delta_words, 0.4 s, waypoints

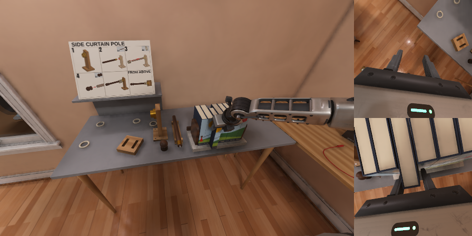R 202 411 463, -8 86 50, 99 0 17, 41. L -469 255 85, -30 87 40, 80 0 60, 54. Base. Head -17 37. Camera 1358, 0 60 80, 100 0 0

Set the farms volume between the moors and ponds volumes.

R right 1 down 2 near 11 tipaway 0 L right 0
